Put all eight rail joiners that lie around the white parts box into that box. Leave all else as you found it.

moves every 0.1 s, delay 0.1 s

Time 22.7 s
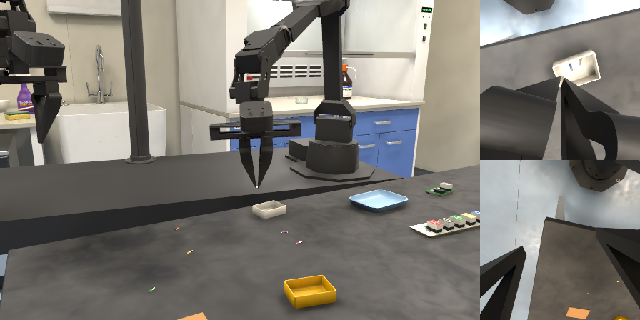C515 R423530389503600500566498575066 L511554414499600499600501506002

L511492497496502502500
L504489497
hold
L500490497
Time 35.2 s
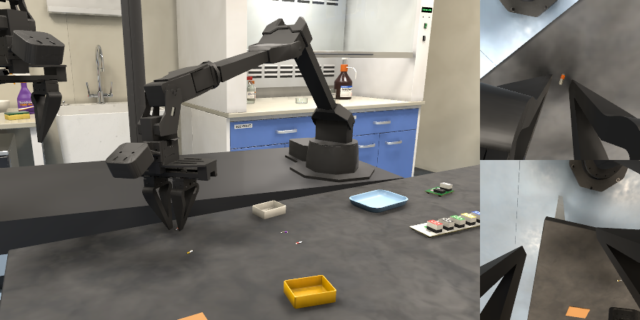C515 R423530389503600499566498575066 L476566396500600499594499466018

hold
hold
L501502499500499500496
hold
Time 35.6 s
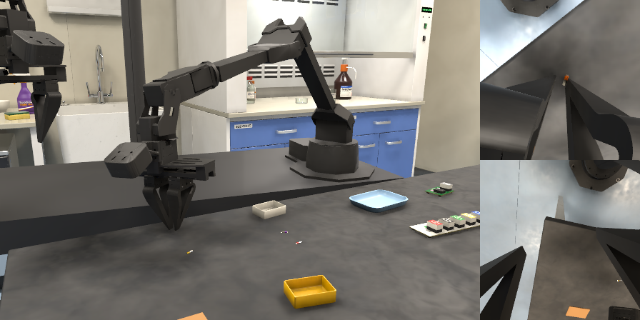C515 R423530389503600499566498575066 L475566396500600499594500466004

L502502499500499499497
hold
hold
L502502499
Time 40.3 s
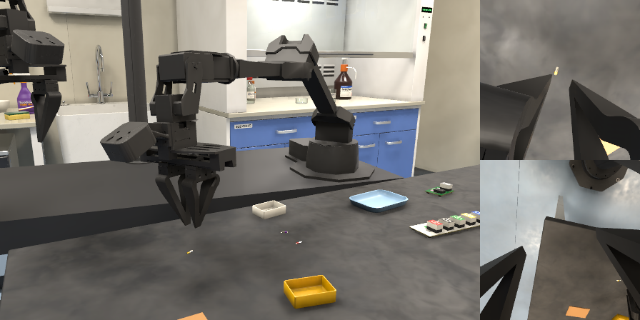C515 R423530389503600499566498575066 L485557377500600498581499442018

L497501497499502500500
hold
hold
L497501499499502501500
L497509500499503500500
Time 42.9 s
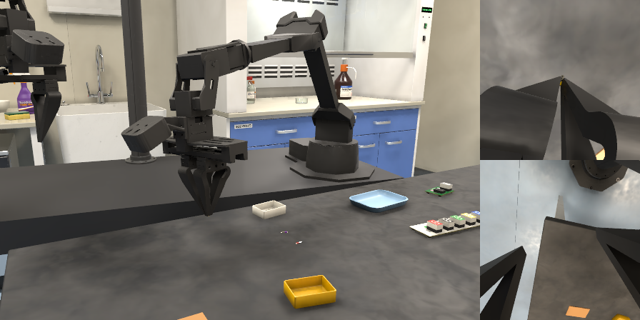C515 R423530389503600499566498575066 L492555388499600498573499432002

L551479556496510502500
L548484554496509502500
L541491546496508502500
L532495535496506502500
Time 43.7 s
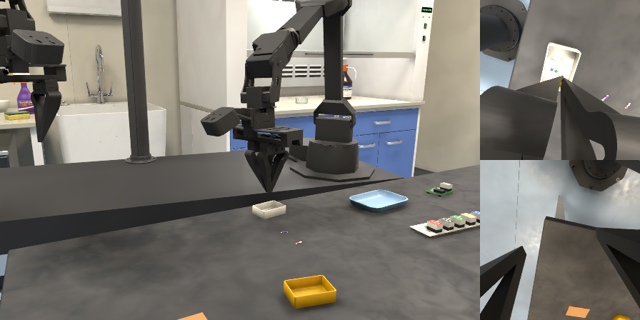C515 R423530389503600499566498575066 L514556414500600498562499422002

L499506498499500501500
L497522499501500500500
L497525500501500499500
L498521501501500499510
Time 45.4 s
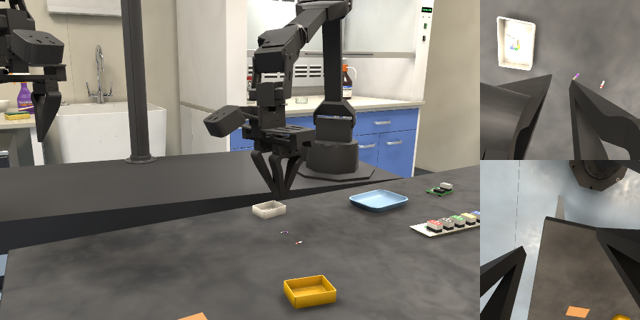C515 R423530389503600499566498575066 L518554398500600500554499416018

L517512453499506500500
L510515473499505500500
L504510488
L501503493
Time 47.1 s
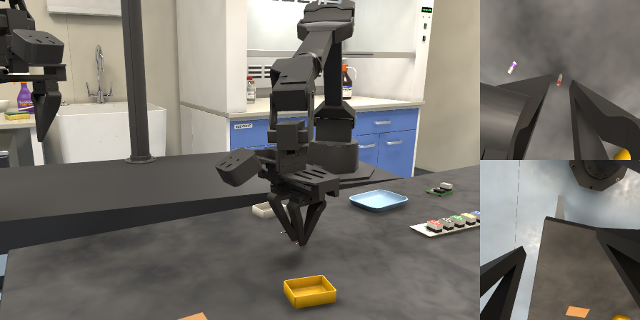C515 R423530389503600499566498575066 L523566384501600500553500415018

L499502498499499501495
hold
L500502497498499500497
hold
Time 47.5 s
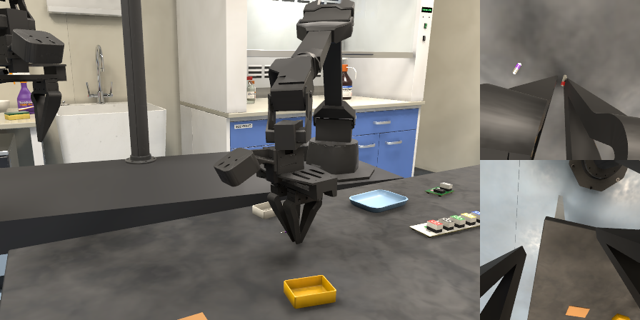C515 R423530389504600499566498575066 L522566385501600501552500415008

L501502498499499500497
hold
hold
hold
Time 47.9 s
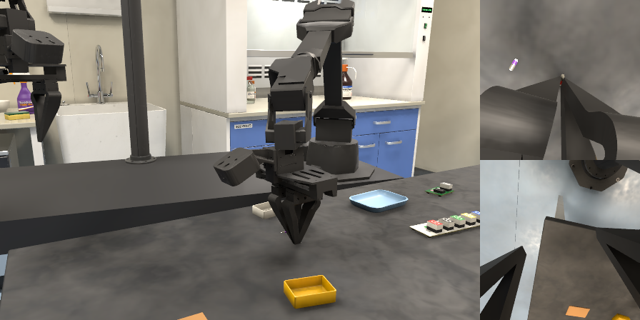C515 R423530389504600499566498575066 L522566384500600499553499415002

hold
L498479496498500501500
L495458494496500502500
L492446504495504502500
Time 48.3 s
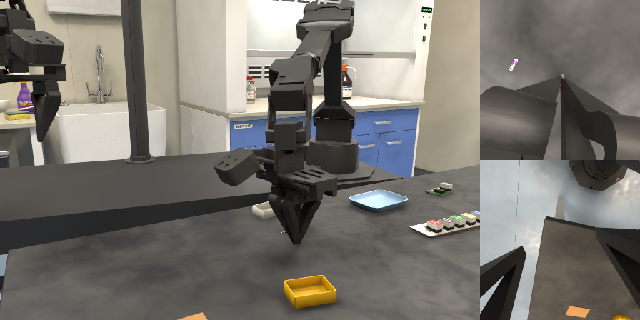C515 R423530389504600499566498575066 L522566384500600499553499415002

L488442519495507502500
L482446536494511502500
L479460551494513502500
L477473559495513502500
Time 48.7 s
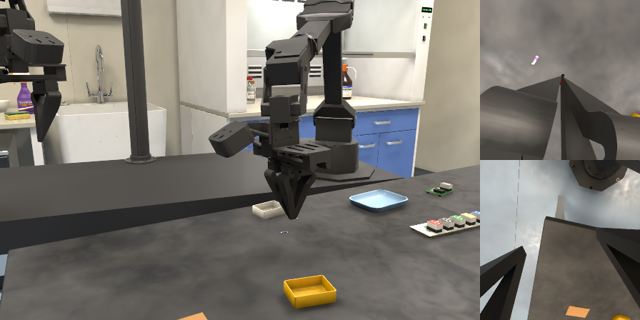C515 R423530389504600499566498575066 L520556389500600499549499413002

L477482559495512502500
L480489550495511502500
L485494538495509502500
L490494523496506502500
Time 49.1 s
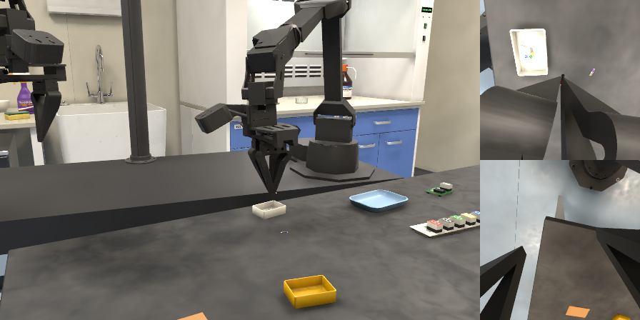C515 R423530389504600499566498575066 L514554405500600499538499408002

hold
L497488503496502502500
hold
L498489499496501502500
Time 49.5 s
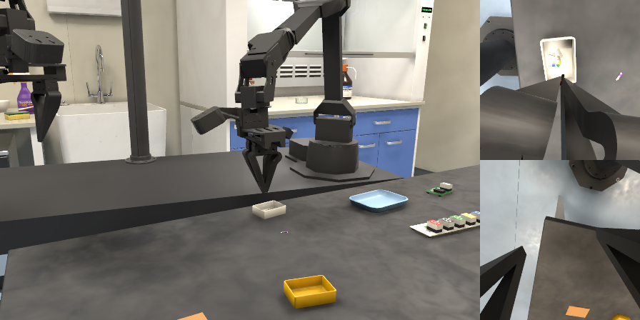C515 R423530389504600499566498575066 L512556413500600499532499405002

L499506500498501501500
L499522501500500500500
L500525501501500499500
L500521502502500499510
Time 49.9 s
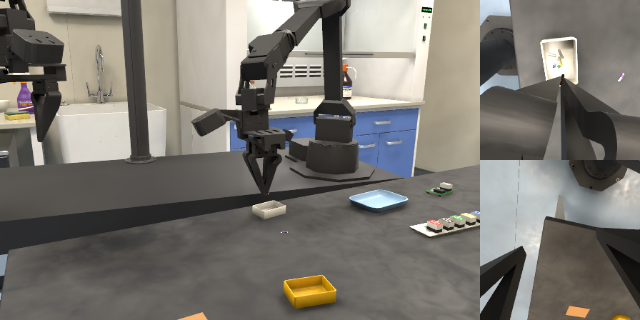C515 R423530389504600499566498575066 L512558413499600498532498405002

L499510501501500499508
hold
L499500499499500500500
L499499499
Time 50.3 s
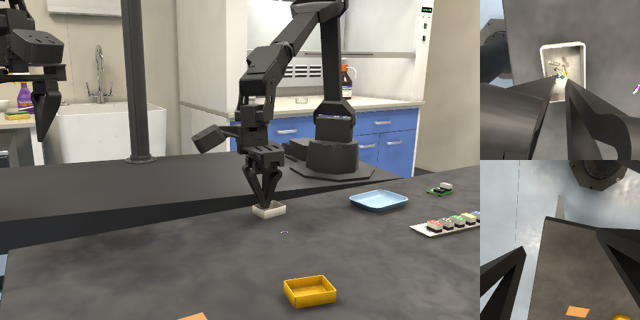C515 R423530389504600499566498575066 L512563414501600500532500405010

hold
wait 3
L498474496496500502500
L498455491495501503500
L503453475496504503500
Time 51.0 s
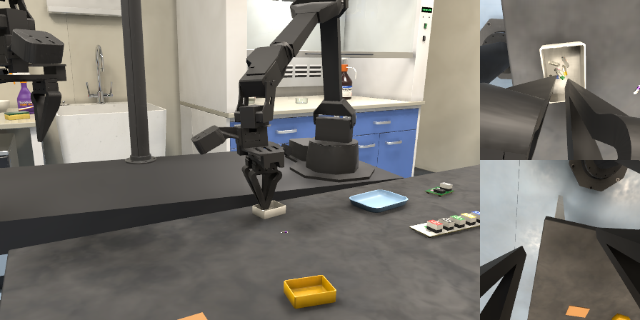C515 R423530389504600499566498575066 L512564414501600500532500405010

L510461457497508502508
L517480442498510501500
L520498438500510500500
L517511452500509500500
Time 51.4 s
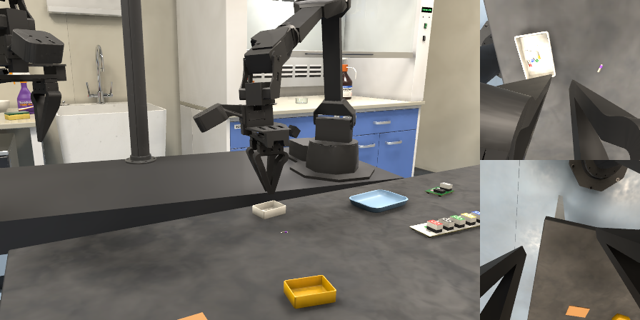C515 R423530389504600499566498575066 L514554405500600499525499403018

L512515472500506500500
L505512488
hold
hold
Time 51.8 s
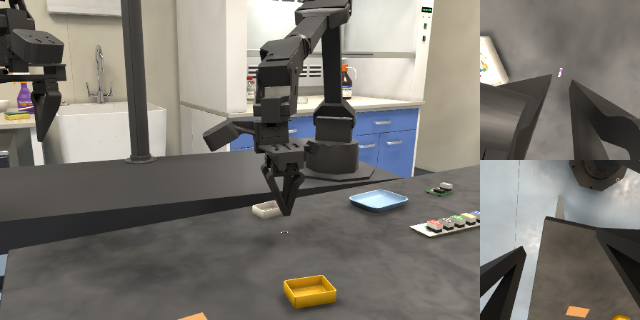C515 R423530389504600499566498575066 L519559394501600501517500401018

hold
L498505499499498500500
L497512501499496500500
L496518502
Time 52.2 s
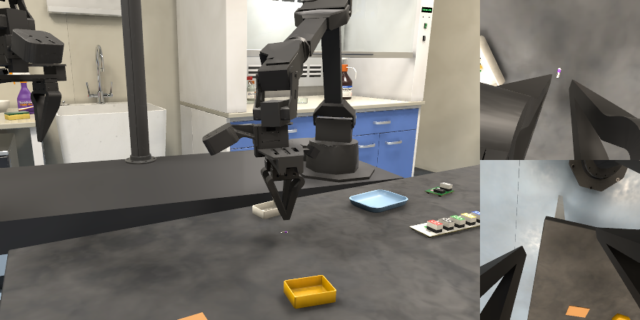C515 R423530389504600499566498575066 L519560394501600500516500401018

L497517502
L498512501
hold
hold
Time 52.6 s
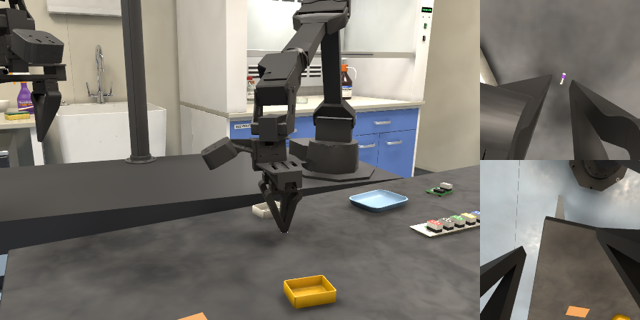C515 R423530389504600499566498575066 L518565394501600500520500402018

hold
L498500499499500501493
hold
L499499498498500501495
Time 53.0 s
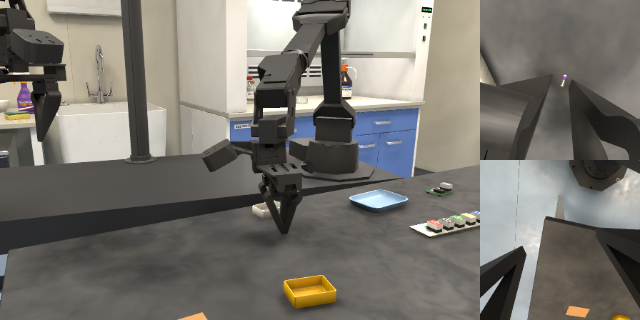C515 R423530389504600499566498575066 L518566395501600501520501402013

hold
L499499496498499501497
hold
L499499495498499500497
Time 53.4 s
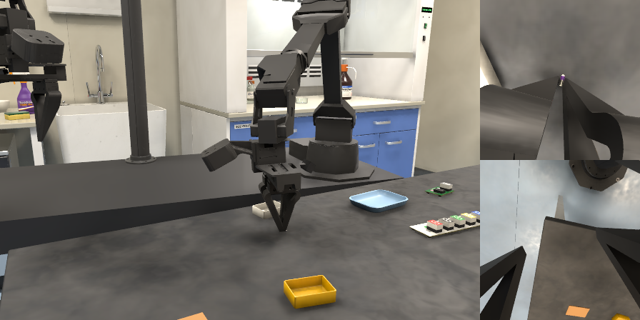C515 R423530389504600499566498575066 L518566396501600501520501402005

hold
L500500496498500500500
hold
hold
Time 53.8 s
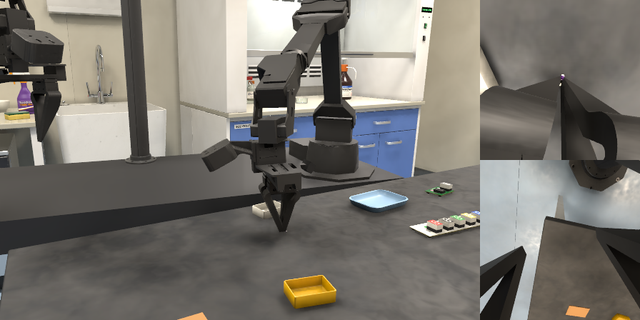C515 R423530389504600499566498575066 L518566395501600500520500402002

hold
hold
L497477495497500502500
L495456494495500502500
L495445505
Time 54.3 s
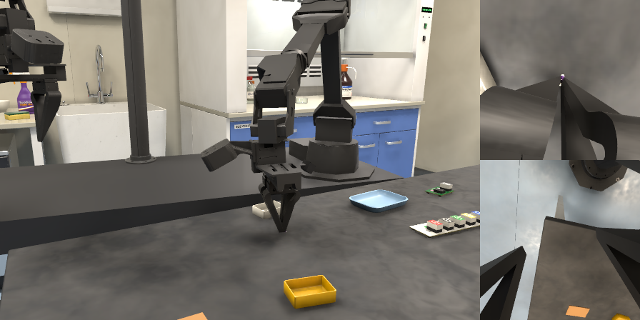C515 R423530389504600499566498575066 L518566395501600499520499402002

L494441521
L491451539
L489467553
L489483551496501503500
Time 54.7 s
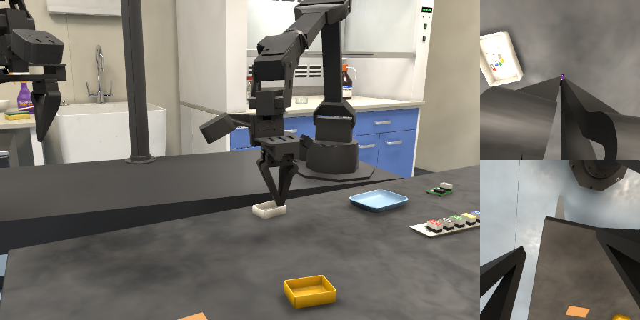C515 R423530389504600499566498575066 L517555400500600499521499402002

L489493541
L492496526
L495493513496500502500
hold
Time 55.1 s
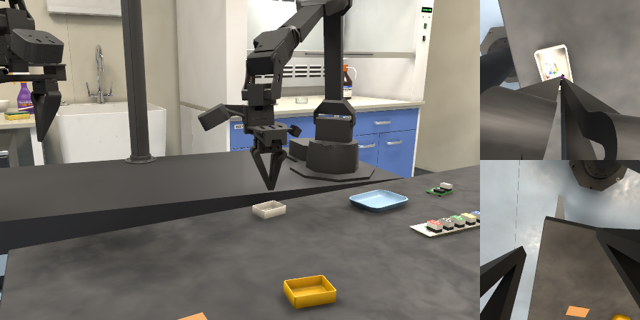C515 R423530389504600499566498575066 L514555414500600498520498402002

hold
L500508499498500501500
L502525499500500500500
L502528499501500499500
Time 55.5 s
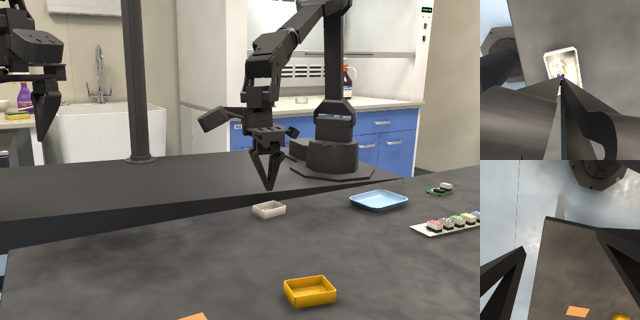C515 R423530389504600499566498575066 L514556416500600498520498402002

L503522499502500499510
L502510499501500499508
hold
hold
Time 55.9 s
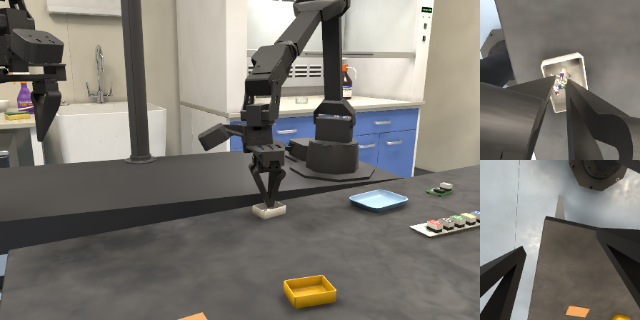C515 R423530389504600499566498575066 L514563416501600500520500402010

hold
hold
L500499498
L500487497497500501500
L498466494495500503500
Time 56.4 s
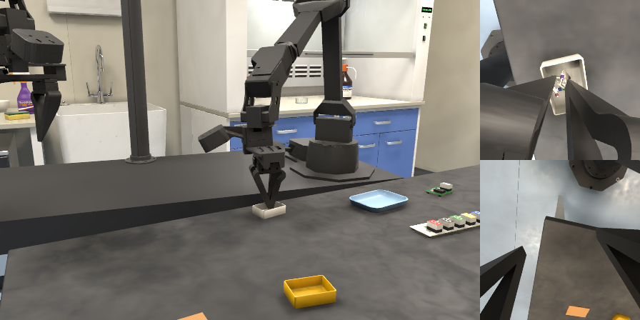C515 R423530389504600499566498575066 L514564416501600500520500402010

L501447499494500503500
L506433509
L513431521495500503540
L518434533496500502540
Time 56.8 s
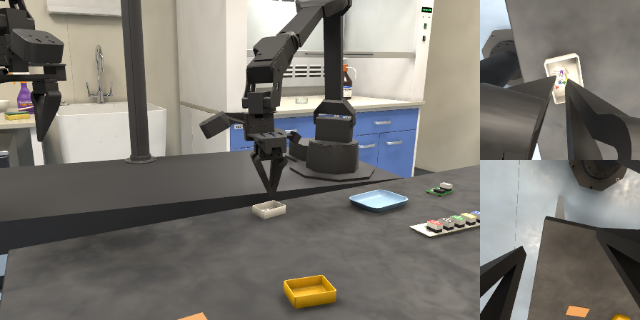C515 R423530389504600499566498575066 L515558417501600500520499402010

L521442538497500502540
L520450538498500502518
L515461530
L509474519
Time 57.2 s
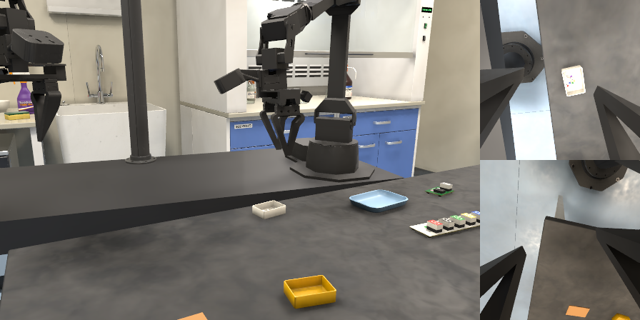C515 R423530389504600499566498575066 L520541426500600498520498402066

hold
L502489505
hold
hold
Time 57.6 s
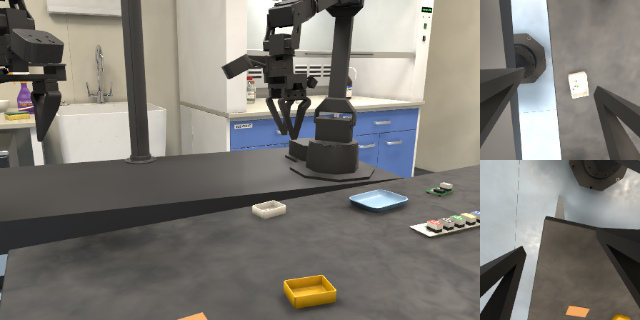C515 R423530389504600499566498575066 L523535431500600498520498402066

hold
hold
hold
hold
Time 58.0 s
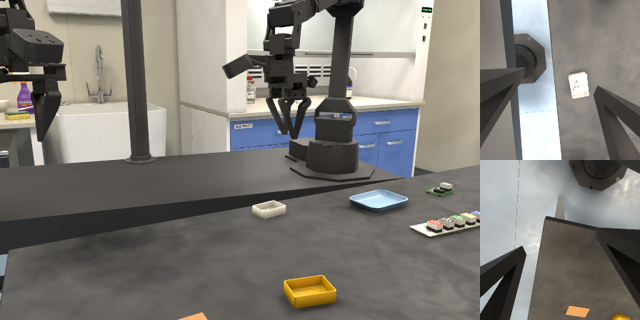C515 R423529389504600499566498575066 L523535431500600498520498402066

hold
hold
hold
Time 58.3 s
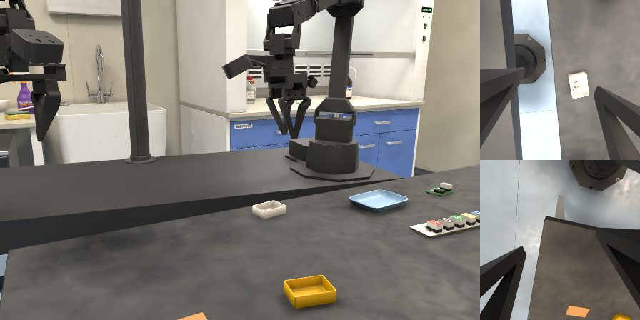C515 R423529389504600499566498575066 L523535431500600498520498402066

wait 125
L499492500
done
